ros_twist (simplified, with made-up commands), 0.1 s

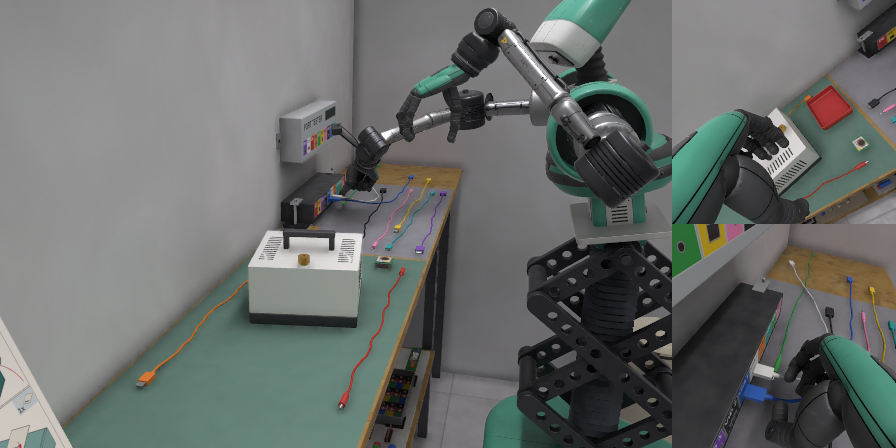R 650 -121 53, 46 -2 -89, -6 -100 0, 11, tips 17 28 107, 18 66 108, 6 43 74, -10 40 66, -22 40 59. L 373 332 307, 0 0 -100, -100 0 0, 61, tips 15 -9 125, 21 -85 126, 4 -85 125, -12 -86 122, -27 -87 110. Base. Camera 218 1621 538, 24 -92 -30, -97 -26 1

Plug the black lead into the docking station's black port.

right_twist: {linear: {x: -0.025, y: 0.000, z: 0.019}, angular: {x: 0.00, y: 0.00, z: 0.00}}
right_gripper: {position: 0.011}
right_thumb: {thumb_x: -0.001, thumb_y: 0.009, thumb_z: 0.002}
right_index: {index_x: 0.000, index_y: 0.000, index_z: 0.000}
right_middle: {middle_x: 0.000, middle_y: 0.000, middle_z: 0.000}
right_ring: {ring_x: 0.000, ring_y: 0.000, ring_z: 0.000}
right_little: {little_x: 0.000, little_y: 0.000, little_z: 0.000}
left_twist: {linear: {x: 0.000, y: 0.000, z: 0.000}, angular: {x: 0.00, y: 0.00, z: 0.00}}
left_gripper: {position: 0.061}
left_thumb: {thumb_x: 0.000, thumb_y: 0.000, thumb_z: 0.000}
left_index: {index_x: 0.000, index_y: 0.000, index_z: 0.000}
left_middle: {middle_x: 0.000, middle_y: 0.000, middle_z: 0.000}
left_ring: {ring_x: 0.000, ring_y: 0.000, ring_z: 0.000}
left_little: {little_x: 0.000, little_y: 0.000, little_z: 0.000}
cmd_vel: {linear: {x: 0.000, y: 0.000}, angular: {z: 0.00}}
